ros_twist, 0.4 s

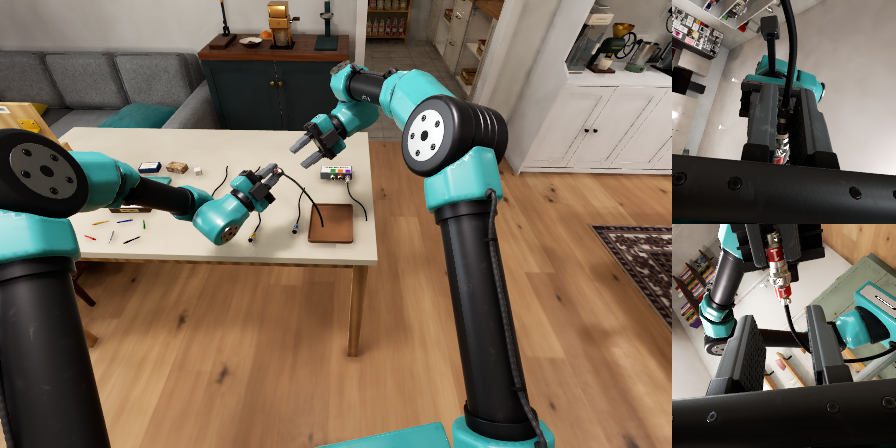R 689 -40 295, -36 84 -40, -24 -50 -83, 35. L 704 32 248, 62 -74 26, 24 49 84, 13. Camera 50 -14 703, 69 -12 -71, -17 -99 0

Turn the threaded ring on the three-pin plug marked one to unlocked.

right_twist: {linear: {x: -0.004, y: 0.008, z: -0.004}, angular: {x: 0.00, y: 0.00, z: -0.01}}
right_gripper: {position: 0.035}
left_twist: {linear: {x: 0.000, y: 0.000, z: 0.000}, angular: {x: 0.00, y: 0.00, z: 0.00}}
left_gripper: {position: 0.000}
